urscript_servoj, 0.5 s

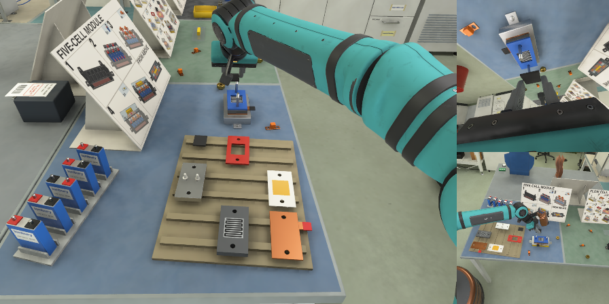R joints 71 16 80 -21 52 36, 294 -847 148, -8 -60 -79, 99 -14 0, 34. Base. Camera 424 -61 541, -12 -75 -65, -99 14 2
servoj([1.2315, 0.2712, 1.4021, -0.3622, 0.9017, 0.6229])
rq_move(177)
set_base([0.000, 0.000, 0.0000])

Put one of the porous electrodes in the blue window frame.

servoj([1.2691, 0.3083, 1.4621, -0.3648, 0.7770, 0.6041])
rq_move(182)
set_base([0.000, 0.000, -0.0001])
